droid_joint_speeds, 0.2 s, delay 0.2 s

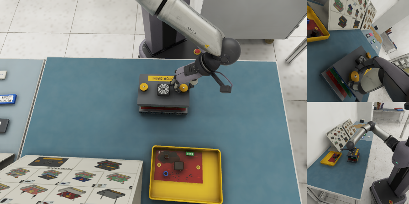R joints 133 34 35 92 -72 -98 151, 476 -265 120, 0 0 -100, -42 -91 0, 20, tips 12 22 104, 20 55 105, 5 55 104, -8 37 46. Torso joints 619. Base. Camera 711 -471 775, -34 13 -93, 47 88 -5

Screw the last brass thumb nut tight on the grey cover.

[0.43, 0.34, -0.18, 0.81, -0.84, 0.60, -1.03, 0.68, 0.000, -0.022, 0.001, 0.000, 0.019, 0.002, 0.000, 0.018, 0.001, 0.000, 0.000, 0.000, 0.000, 0.000, 0.000, 0.00]
